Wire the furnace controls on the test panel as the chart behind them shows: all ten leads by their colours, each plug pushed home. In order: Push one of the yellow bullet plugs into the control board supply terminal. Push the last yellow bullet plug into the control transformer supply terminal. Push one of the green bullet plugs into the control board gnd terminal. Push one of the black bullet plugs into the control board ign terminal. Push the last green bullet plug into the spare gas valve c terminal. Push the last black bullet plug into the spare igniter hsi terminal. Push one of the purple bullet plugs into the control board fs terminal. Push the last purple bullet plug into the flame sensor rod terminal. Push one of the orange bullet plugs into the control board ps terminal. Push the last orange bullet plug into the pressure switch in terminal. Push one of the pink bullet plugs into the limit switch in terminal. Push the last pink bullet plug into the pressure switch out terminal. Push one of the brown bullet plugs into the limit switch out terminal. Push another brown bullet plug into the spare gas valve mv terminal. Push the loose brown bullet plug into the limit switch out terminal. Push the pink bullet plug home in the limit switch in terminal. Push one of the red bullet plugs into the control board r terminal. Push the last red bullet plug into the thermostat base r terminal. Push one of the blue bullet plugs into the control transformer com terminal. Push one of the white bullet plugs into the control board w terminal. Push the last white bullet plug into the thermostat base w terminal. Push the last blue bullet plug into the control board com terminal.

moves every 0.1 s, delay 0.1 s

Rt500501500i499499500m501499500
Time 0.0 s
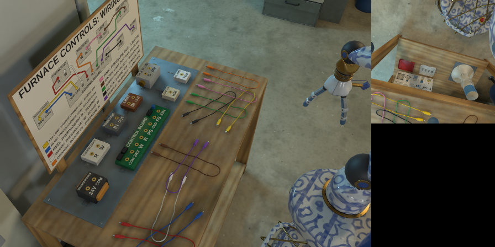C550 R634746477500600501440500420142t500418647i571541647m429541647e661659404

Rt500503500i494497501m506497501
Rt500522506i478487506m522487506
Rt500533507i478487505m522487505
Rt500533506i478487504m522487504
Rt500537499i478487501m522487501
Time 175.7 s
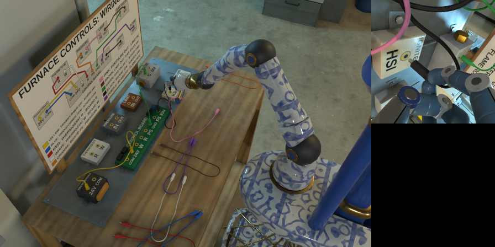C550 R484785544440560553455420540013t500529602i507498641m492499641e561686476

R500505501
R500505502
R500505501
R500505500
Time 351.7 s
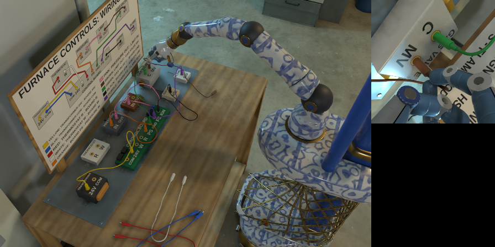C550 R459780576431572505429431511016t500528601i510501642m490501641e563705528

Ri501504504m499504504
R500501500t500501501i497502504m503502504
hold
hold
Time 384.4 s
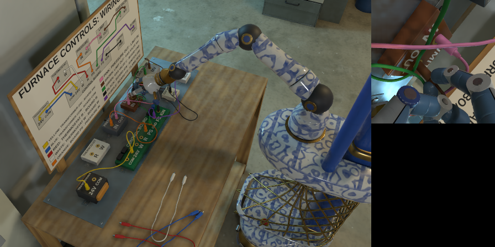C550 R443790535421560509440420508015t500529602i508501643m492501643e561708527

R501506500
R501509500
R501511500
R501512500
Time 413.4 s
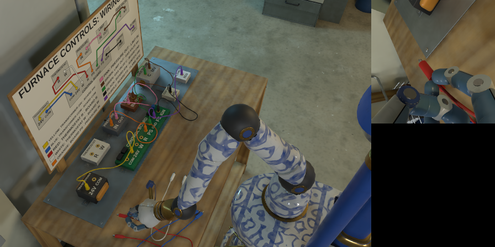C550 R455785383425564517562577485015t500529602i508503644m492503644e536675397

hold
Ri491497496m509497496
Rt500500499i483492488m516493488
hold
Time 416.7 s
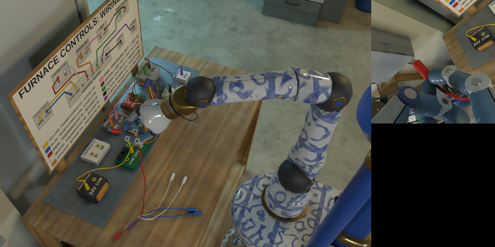C550 R462687401422562500562578500014t500529603i507499642m492499642e592658409

R506459510500498500500
R505467509
R503475507
R502484504
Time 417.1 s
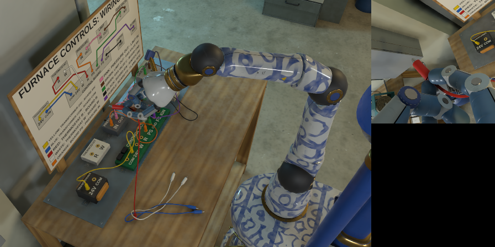C550 R465669405422562498562578501014t500529602i507499642m492499642e590659414

R501493501
hold
hold
hold
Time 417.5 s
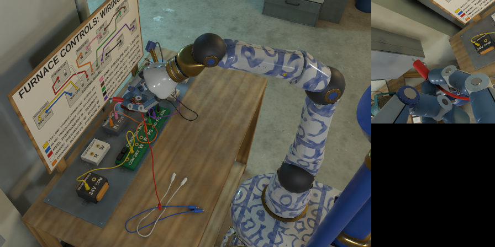C550 R466665406421562498562579501014t500529602i507499642m492499642e589659414

hold
hold
hold
hold
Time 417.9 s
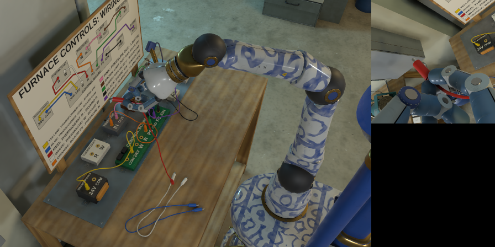C550 R466665406421562498562579501014t500529602i507499642m492499642e589659414

hold
hold
hold
hold
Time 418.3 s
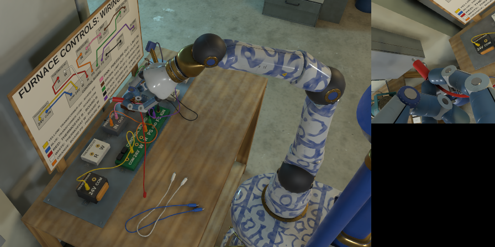C550 R466665406421562498562579501014t500529602i507499642m492499642e589659414

hold
hold
hold
hold
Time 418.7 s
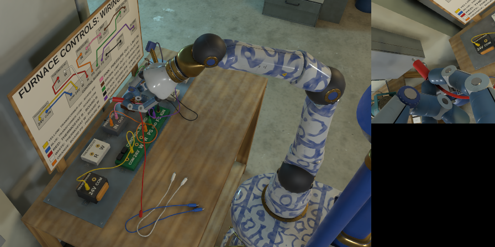C550 R466665406421562498562579501014t500529603i507499642m492499642e589659414

hold
hold
hold
hold
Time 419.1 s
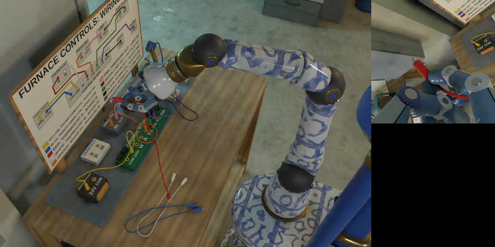C550 R466665406421562498562579501014t500529602i507499642m492499642e589659414

hold
R504499509e503503513
R509499519501499500500e506505524
R515499530502498500500e509509535
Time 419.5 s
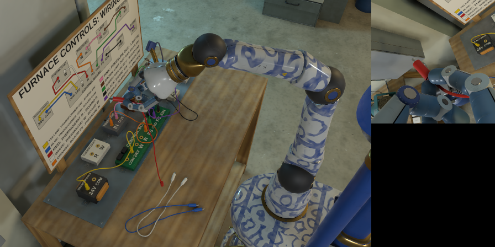C550 R466665408421562498562579502014t500529602i507499642m492499642e590659416

R519498539505498500500e511514544
R524498547508496499500e509521552
R526499553512494498500e508524550
R527500556516491498500e511522539
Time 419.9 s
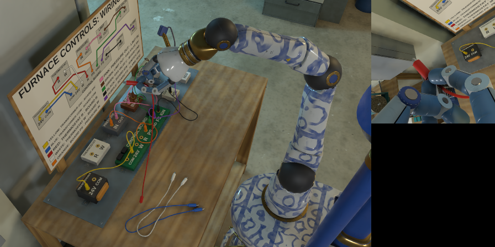C550 R474664424421562499561578510014t500529602i507499642m492499642e594665435

R528501555519490497500e514519528
R530501555521489497500
R530501555522489496500
R530502555521489496500
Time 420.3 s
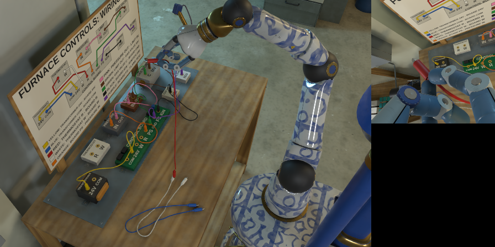C550 R486665448423563504560570538014t500529602i507499642m492499642e599674449

R530504554521488495500
R531505554521488495500
R532507554521488495500
R533509553521488494500
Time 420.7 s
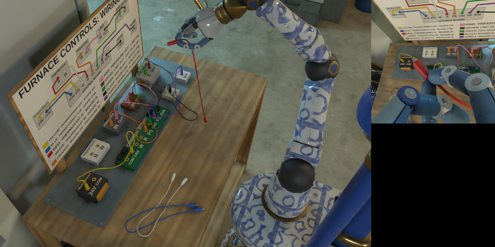C550 R499667472425565511554551567014t500529603i507499642m492499642e605682457

R532512551521489494500
R530521548521489493500
R527530543521488493500
R518543531520488493500e525525509
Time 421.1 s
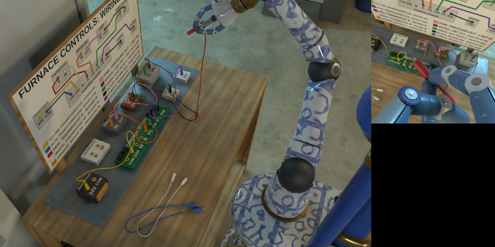C550 R513673494428567518543523587014t500529602i507499642m492499642e611690463

R508554518520488492500e527527507
R497558501520488492500
R489558490519488492500
R484557482518488491500
